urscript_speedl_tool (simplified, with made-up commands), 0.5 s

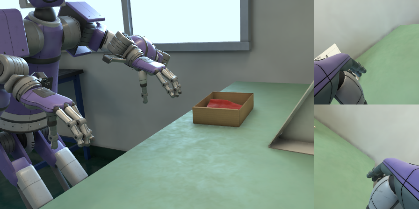R -213 265 711, 23 96 -14, 83 -26 -50, 96, tips 15 -12 123, 21 104 125, 4 106 126, -13 107 122. L -15 261 1036, 21 97 -15, -78 26 58, 96, tips 15 12 123, 21 -106 124, 4 -106 125, -13 -106 121. Base. Camera 1228, -2 27 96, 100 8 0

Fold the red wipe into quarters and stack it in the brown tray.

halt
